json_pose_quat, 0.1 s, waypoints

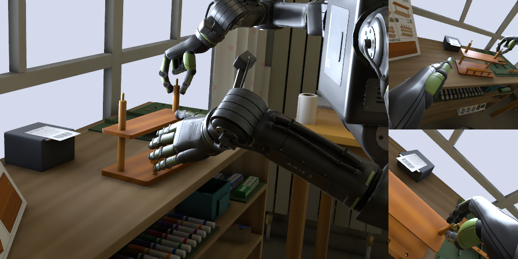R 417 -264 169, 5 -3 -100, 94 -33 5, 15, tips 15 32 124, 24 61 126, 6 63 126, -10 43 56, -22 42 51. L 336 202 158, -34 -75 -57, -93 37 7, 28, tips 56 -104 74, 26 -141 100, 4 -153 102, -18 -145 97, -40 -123 85. Base. Camera 372 1247 469, 0 -97 -26, -100 -1 6
{"right": {"position": [0.417, -0.264, 0.169], "rotation": [0.025, 0.816, 0.578, 0.011], "gripper": 0.015, "thumb": [0.015, 0.032, 0.124], "index": [0.024, 0.061, 0.126], "middle": [0.006, 0.063, 0.126], "ring": [-0.010, 0.043, 0.056], "little": [-0.022, 0.042, 0.051]}, "left": {"position": [0.336, 0.202, 0.158], "rotation": [0.400, 0.510, -0.725, 0.234], "gripper": 0.028, "thumb": [0.056, -0.104, 0.074], "index": [0.026, -0.141, 0.100], "middle": [0.004, -0.153, 0.102], "ring": [-0.018, -0.145, 0.097], "little": [-0.040, -0.123, 0.085]}, "base": [0.000, 0.000, 0.000]}

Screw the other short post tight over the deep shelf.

{"right": {"position": [0.415, -0.266, 0.169], "rotation": [0.015, 0.608, 0.793, 0.018], "gripper": 0.026, "thumb": [0.015, 0.027, 0.124], "index": [0.024, 0.067, 0.126], "middle": [0.006, 0.068, 0.125], "ring": [-0.010, 0.040, 0.062], "little": [-0.021, 0.040, 0.055]}, "left": {"position": [0.335, 0.201, 0.158], "rotation": [0.399, 0.509, -0.726, 0.233], "thumb": [0.056, -0.103, 0.076], "index": [0.027, -0.144, 0.096], "middle": [0.004, -0.152, 0.103], "ring": [-0.017, -0.145, 0.096], "little": [-0.040, -0.124, 0.084]}}
